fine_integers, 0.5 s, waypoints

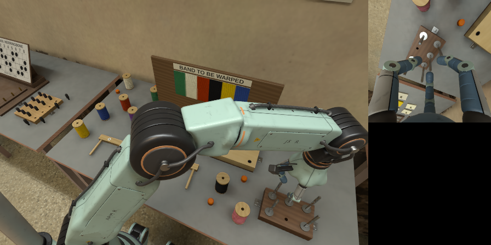R 322 -448 172, -1 1 -100, 100 0 -1, 35, tips 0 -26 146, 22 12 146, -22 13 147. Base. Camera -34 -297 753, 59 31 -75, 42 -90 -4
32174,-44771,17182,-22146,-22109,-81,3541,0,-2583,14644,2227,1234,14611,-2228,1307,14672,0,0,0

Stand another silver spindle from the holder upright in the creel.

28218,-53163,16499,-22174,-22122,0,3546,0,-2638,14586,2254,1266,14578,-2213,1310,14677,1,-2,-1
